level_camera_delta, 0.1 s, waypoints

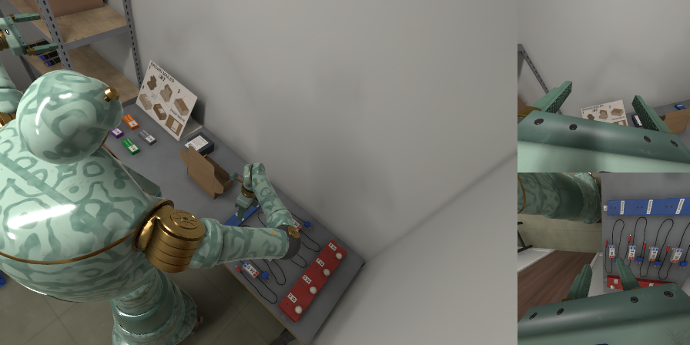R 113 1015 552, -6 98 -19, 48 20 86, 44. L -643 658 1004, 73 7 68, 60 41 -69, 110. Base. Camera 1394, 14 80 59, 99 -17 0

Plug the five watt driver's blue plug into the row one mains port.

R580490450491510469500 L500500500500500500500 B500500500
